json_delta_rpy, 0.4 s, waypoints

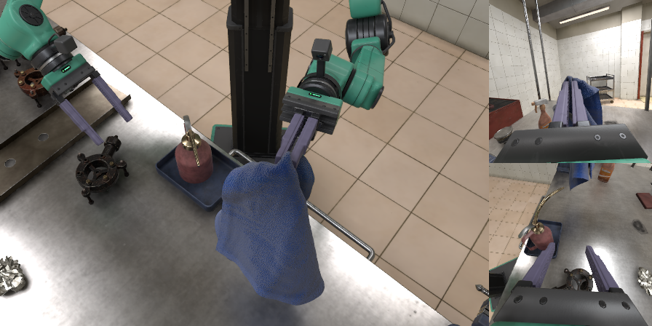R 490 -257 1044, 41 62 -67, 83 -55 0, 62. L 674 64 1223, 93 -29 22, -30 -95 0, 4. Camera 1001 34 1665, -58 -5 -81, -7 100 -1

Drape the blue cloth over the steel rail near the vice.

{"right": {"position": {"x": 0.4, "y": -0.6, "z": -0.1}, "rotation": {"roll": 0.1, "pitch": 0.0, "yaw": 0.0}}, "left": {"position": {"x": 68.9, "y": -41.1, "z": -18.8}, "rotation": {"roll": 2.1, "pitch": 6.8, "yaw": 2.1}, "grip": 0.02}}
